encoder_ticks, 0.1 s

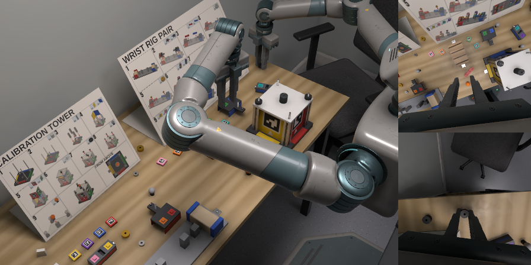R joints 96 43 -109 71 99 -77 -52, 720 -394 17, 0 0 -100, -98 21 0, 24. L joints 110 29 -86 105 110 -98 -116, 542 100 258, 0 0 -100, -24 -97 0, 34. Torso joints 606. Base. Camera -118 1027 1275, 45 -54 -71, -78 -62 -3
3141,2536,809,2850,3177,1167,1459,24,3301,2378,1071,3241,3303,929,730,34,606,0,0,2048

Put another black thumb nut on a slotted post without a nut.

3176,2543,826,2871,3183,1123,1404,0,3301,2378,1071,3242,3303,929,730,34,606,0,0,2048
